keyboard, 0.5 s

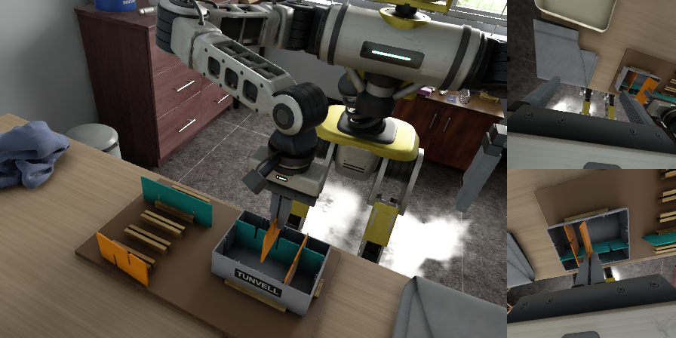R 80 424 416, 0 100 0, -90 0 43, 2. L 302 231 251, 0 100 0, -92 0 39, 110. Base. Camera 1311, 5 61 79, 100 -9 0

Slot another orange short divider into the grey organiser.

R> a1 f21 x2
